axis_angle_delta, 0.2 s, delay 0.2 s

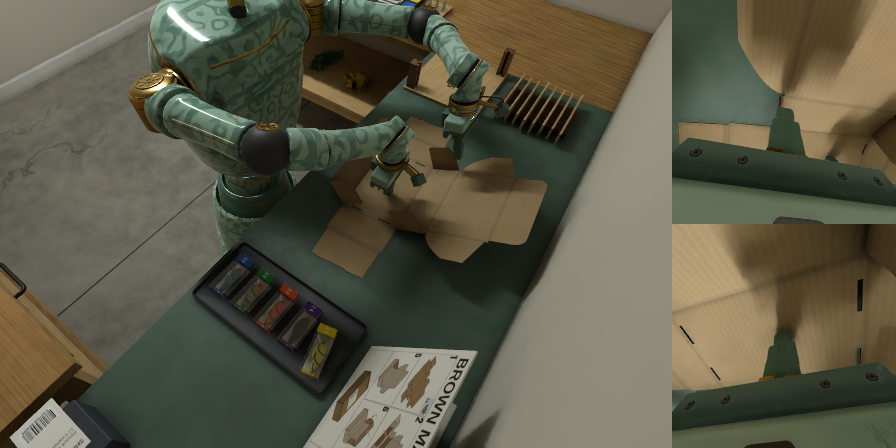R 519 47 15, -1 13 -99, 9 -99 -13, 0. L 619 201 88, 21 -9 -97, 7 -99 10, 0. Base. Camera 817 -554 817, -35 45 -82, 79 62 0

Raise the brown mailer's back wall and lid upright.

right position: 0.2 0.0 -1.0; rotation: 0.05 0.19 -0.98 0.2; gripper: 0.0
left position: -6.3 -0.6 0.3; rotation: 0.18 -0.98 0.05 2.0; gripper: 0.0
base: 0.0 0.0 0.0
